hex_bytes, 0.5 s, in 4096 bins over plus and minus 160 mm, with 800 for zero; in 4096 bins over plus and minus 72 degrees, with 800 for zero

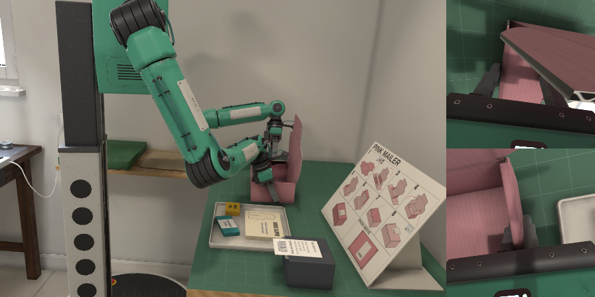R 218 555 1265, 44 90 -4, -6 -1 -100, 9. L 235 482 1502, -2 91 -42, -4 -42 -91, 63. Base. Camera 577, 1 29 96, 100 -5 0

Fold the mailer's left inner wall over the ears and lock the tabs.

801805801800800800FFF7EA8629149948A28108D9800800800
